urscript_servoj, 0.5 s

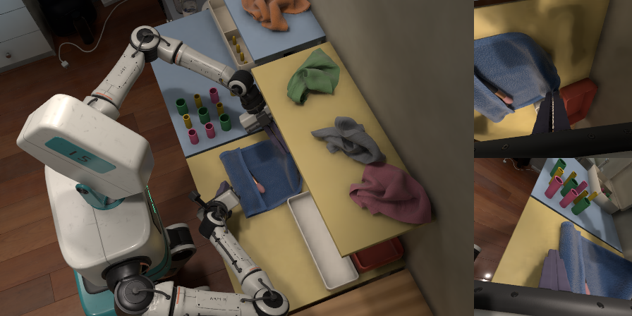R joints 73 25 -111 123 16 -43 26, 352 106 24, 32 69 -65, 88 3 47, 0. L joints 92 48 -105 94 -71 40 -58, 563 115 104, 28 -58 -77, 95 4 32, 4. Torso joints 302. Base. Camera 267 -600 1515, 9 46 -88, 93 -35 -9
servoj([1.2742, 0.4432, -1.9441, 2.1444, 0.2725, -0.7433, 0.4557]) # right
rq_move(255) # right
servoj([1.6137, 0.8371, -1.8334, 1.6390, -1.2354, 0.6921, -1.0193]) # left
rq_move(248) # left
set_torso([0.302])
set_base([0.000, 0.000, 0.0000])

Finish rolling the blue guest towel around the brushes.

servoj([1.2743, 0.4428, -1.9440, 2.1448, 0.2724, -0.7448, 0.4559]) # right
servoj([1.8045, 0.8834, -1.9511, 1.8686, -1.4127, 0.6976, -0.7245]) # left
rq_move(255) # left
set_base([0.000, 0.000, -0.0003])
